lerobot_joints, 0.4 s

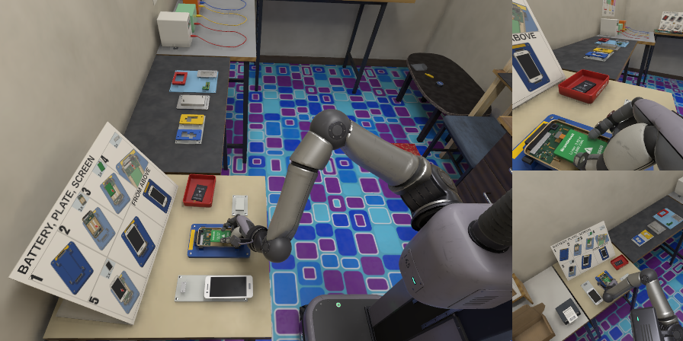R joints 120 19 36 108 62 79 19, 558 -152 44, 70 0 -71, -2 -100 -1, 12, tips 13 21 105, 13 55 106, 6 37 55, -8 35 48. Torso joints 727. Base. Camera 507 259 802, -4 -65 -76, -100 2 4
{"j1.pos": 120.1, "j2.pos": 19.2, "j3.pos": 36.4, "j4.pos": 108.2, "j5.pos": 62.2, "j6.pos": 79.3, "j7.pos": 18.7, "grip.pos": 15, "thumb_x.pos": 12.7, "thumb_y.pos": 21.2, "thumb_z.pos": 104.9, "index_x.pos": 12.8, "index_y.pos": 54.7, "index_z.pos": 105.6, "middle_x.pos": 5.8, "middle_y.pos": 36.8, "middle_z.pos": 54.5, "ring_x.pos": -8.2, "ring_y.pos": 34.7, "ring_z.pos": 48.4, "t1.pos": 726.5, "forward.pos": 0.0, "left.pos": 0.0, "turn_left.pos": 0.0}

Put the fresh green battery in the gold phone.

{"j1.pos": 119.1, "j2.pos": 19.1, "j3.pos": 36.0, "j4.pos": 108.0, "j5.pos": 61.4, "j6.pos": 78.8, "j7.pos": 19.3, "grip.pos": 0, "thumb_x.pos": 13.3, "thumb_y.pos": 29.0, "thumb_z.pos": 103.0, "index_x.pos": 13.7, "index_y.pos": 47.9, "index_z.pos": 103.8, "middle_x.pos": 5.8, "middle_y.pos": 36.8, "middle_z.pos": 54.5, "ring_x.pos": -8.2, "ring_y.pos": 34.7, "ring_z.pos": 48.3, "t1.pos": 726.5, "forward.pos": 0.0, "left.pos": 0.0, "turn_left.pos": 0.0}
